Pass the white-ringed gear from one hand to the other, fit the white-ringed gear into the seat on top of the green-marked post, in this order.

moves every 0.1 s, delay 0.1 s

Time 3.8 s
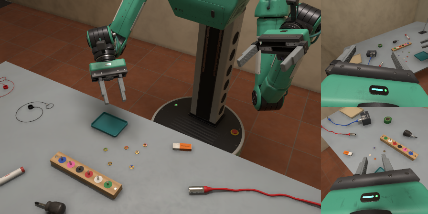C542 R466648414525559423406495466044e446664536 L558596394431520431440538571110e600673456

R528533471507504499500e528501475
R525537474507504500500e526500478
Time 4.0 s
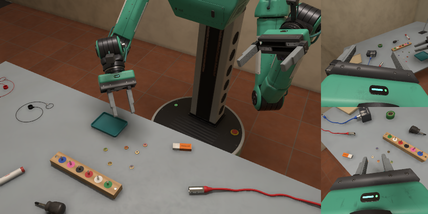C542 R473655407523563426405498469044e451664530 L558596394431520431440538571110e600673456

R519536479506503500500
R512533485504502500500
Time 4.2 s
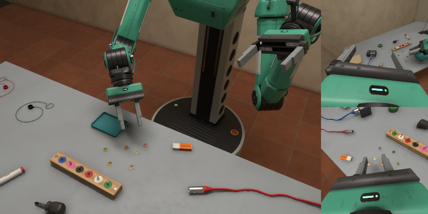C542 R478663401521567429404499471044e457665525 L558596393431520431440538571110e600673456

R506525491
R502517496500501500500
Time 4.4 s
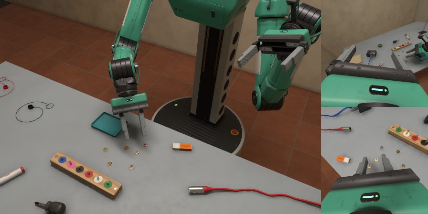C542 R480670398520569430404500472044e460664523 L558596393431520431440538571110e600673456

R500509499
hold
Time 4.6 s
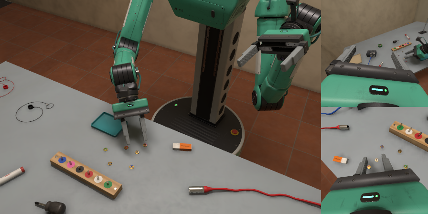C542 R480673397520569430404500473044e461665523 L558596394431520431440538571110e600673456

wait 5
R500499501
hold
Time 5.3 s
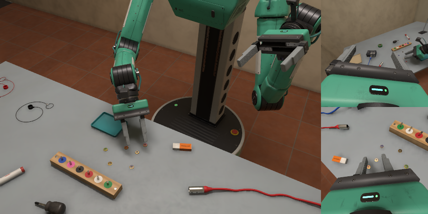C542 R480673397520568430404500473044e462665523 L558596394431520431440538571110e600673456

R500498501
R500497502
hold
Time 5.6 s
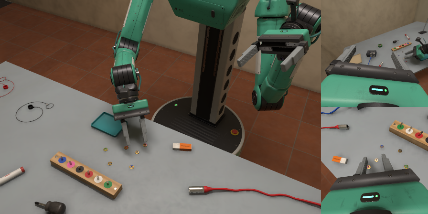C542 R480673397520568430404500473044e462665523 L558596394431520431440538571110e600673456

hold
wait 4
R500504498500500500482
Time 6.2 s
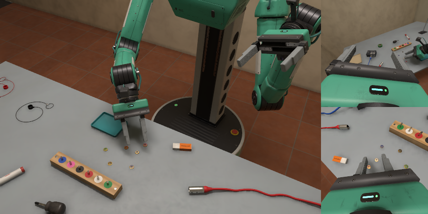C542 R480673397520568430404500473044e461665523 L558596394431520431440538571110e600673456

R500509495
R500513494
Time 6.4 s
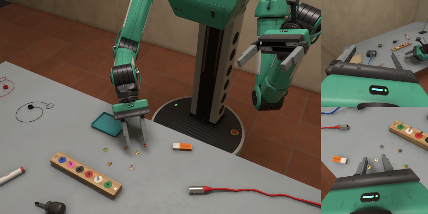C542 R480674397520569430404500473035e462665523 L558596394431520431440538571110e600673456

R500514495
R500513497
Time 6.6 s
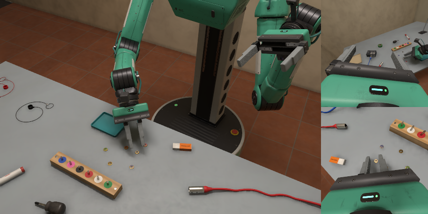C542 R480677395520569430404500473026e462665523 L558596394431520431440538571110e600673456

R500510499
R500506500
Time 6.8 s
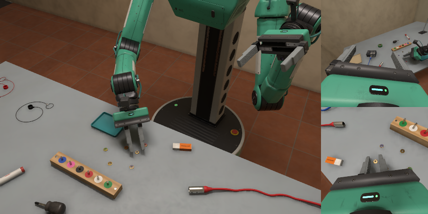C542 R481680394520569430404500473026e463665522 L558596393431520431440538571110e600673456

R500503501
hold
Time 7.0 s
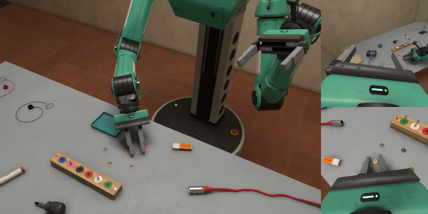C542 R481681394520568430404500473026e463665523 L558596394431520431440538571110e600673456

hold
hold
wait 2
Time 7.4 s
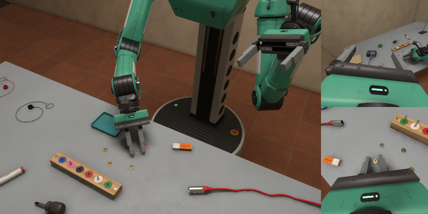C542 R481681394520568430404500473025e463665523 L558596394431520431440538571110e600673456

hold
hold
R499501501501500500475
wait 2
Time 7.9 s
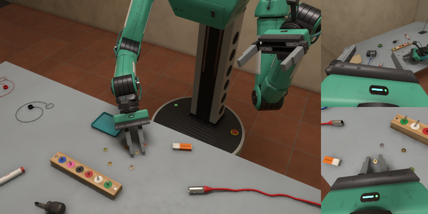C542 R481681394520568430404500473025e463665523 L558596394431520431440538571110e600673456

R500501501500500500500
hold
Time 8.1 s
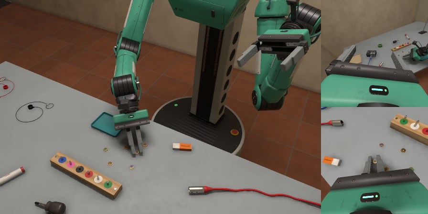C542 R480681394520568430404500473013e463665522 L558596394431520431440538571110e600673456

hold
R500494501 L495500500501502502460
R499487501500500499500e501498496 L489502499502504504460
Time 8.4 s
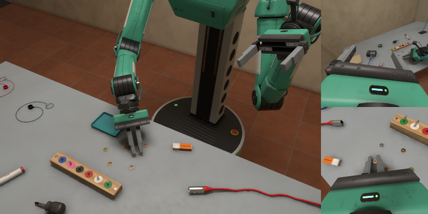C542 R480681394520569430404500473013e463665522 L558596394430520431440538571110e600673456

R496478500500501495500 L482503497502506505460
R493475500501503491500 L476503497503507506460
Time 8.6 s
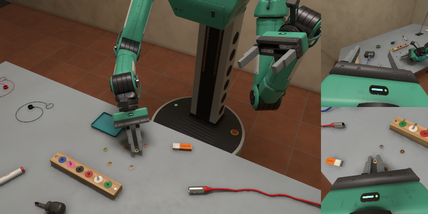C542 R480678394521568430404501473013e463665522 L555596393427519434442534574076e599674457

R490473499502504486500 L469505495504508508467
R488473498502504483500 L465506493504509508500
